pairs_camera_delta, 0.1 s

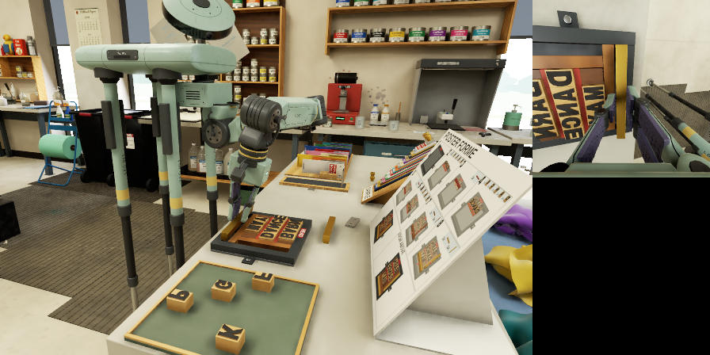R -64 85 792, -22 90 39, -92 -32 21, 16. Base. Camera 365, 2 -96 -29

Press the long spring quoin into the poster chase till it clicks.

position x=+0 y=+2 z=-1 rotation rx=-1.8 ry=-0.1 rz=+0.2 grip=-9 | base forward=+0 left=+0 turn_left=+0.0
